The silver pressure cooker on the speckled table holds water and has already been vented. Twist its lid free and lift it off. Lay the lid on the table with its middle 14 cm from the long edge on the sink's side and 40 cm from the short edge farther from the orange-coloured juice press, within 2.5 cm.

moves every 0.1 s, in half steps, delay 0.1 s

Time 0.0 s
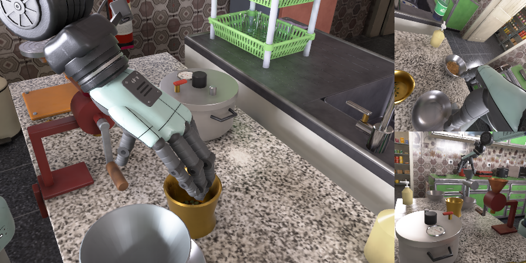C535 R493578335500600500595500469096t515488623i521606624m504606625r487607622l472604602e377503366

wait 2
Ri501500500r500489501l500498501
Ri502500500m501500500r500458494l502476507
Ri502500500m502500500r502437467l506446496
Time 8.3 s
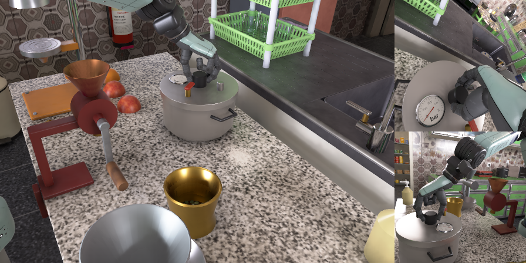C535 R506607459500600500596500527031t515524624i524569625m506571625r491540559l479540553e426518380

R499506498500490500500
R499508498500480500500
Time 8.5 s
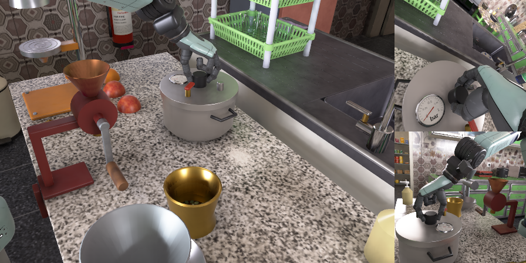C535 R506607459500600500596500529030t515524624i525569625m506571625r491541558l479540552e426518379

R499508498500470500500r499501499l500501499
R500506500501462502500
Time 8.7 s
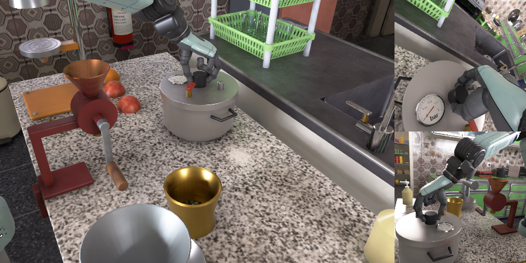C535 R506607459500600500593500537030t515525624i525569625m506571625r490541557l479541552e427518377

R500504500501460502500
R500502500500460500500r500501499l500501499e538522450
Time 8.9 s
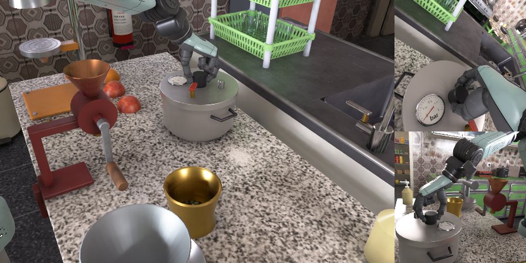C535 R506607459500600500587500549030t515524624i525569625m506571625r490541557l478541552e429519373

R500500500500458500500e539526449
R500494500500464500500e535524455
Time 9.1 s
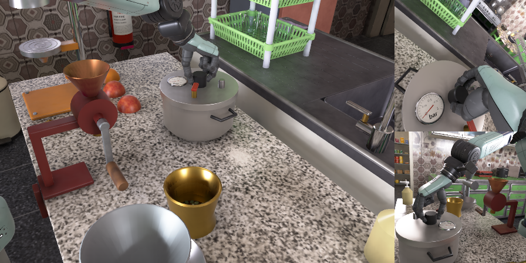C535 R506607459500600500580500560030t517525624i525569625m505570625r490542556l478542551e433521368

R501488502500474500500
R501486502500486500500
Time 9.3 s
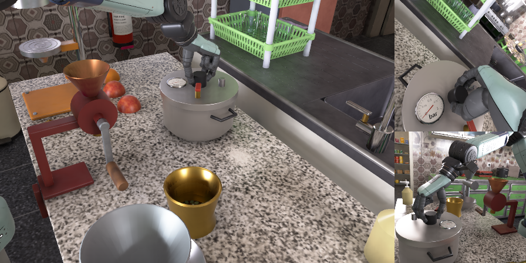C535 R506606459500600499574500567030t516525624i525569625m505571625r490542556l478542551e435523365

hold
R502494499
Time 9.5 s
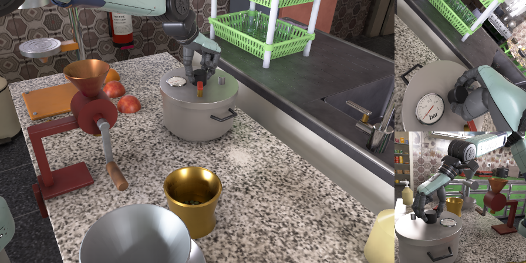C535 R506605459500600500572500569030t516525624i525569625m505571625r490542556l478542551e436523364

R500496500
hold
hold
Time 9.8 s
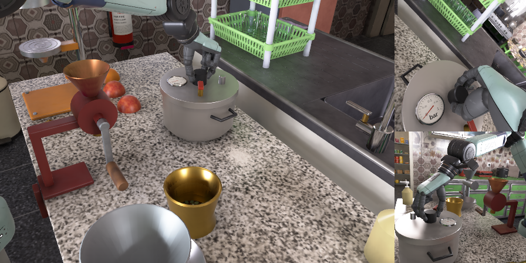C535 R506605459500600500572500569030t516525624i525569625m505571625r490542556l478542551e436523364

R500480500
R503464497
